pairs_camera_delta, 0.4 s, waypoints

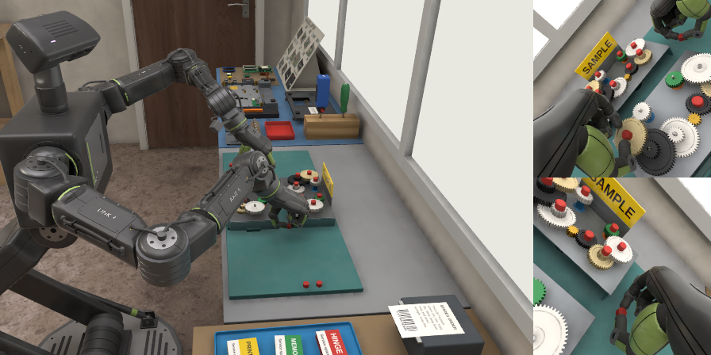R 57 128 1169, -2 87 49, 96 -11 25, 2, tips 18 34 106, 18 57 108, 7 45 62, -10 43 56, -22 42 51. L -28 -10 1326, -3 87 49, -97 -14 20, 8, tips 18 -30 106, 18 -64 108, 7 -44 74, -10 -40 64, -21 -39 59. Base. Camera 715, 2 -87 -49

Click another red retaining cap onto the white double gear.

R: position x=-54 y=-51 z=+12 rotation rx=+0.0 ry=+0.0 rz=+0.1 grip=-2 thumb thumb_x=+0 thumb_y=+5 thumb_z=-2 index index_x=+1 index_y=-6 index_z=-3 middle middle_x=+0 middle_y=+0 middle_z=+1 ring ring_x=+0 ring_y=+0 ring_z=+0 little little_x=+0 little_y=+0 little_z=+0 | L: position x=+0 y=-20 z=+64 rotation rx=-0.1 ry=+0.2 rz=-0.3 grip=+3 thumb thumb_x=+0 thumb_y=+2 thumb_z=+0 index index_x=+0 index_y=-2 index_z=+0 middle middle_x=+0 middle_y=+0 middle_z=+0 ring ring_x=+0 ring_y=+0 ring_z=+1 little little_x=+0 little_y=+0 little_z=+1 | base forward=+0 left=+0 turn_left=+0.0
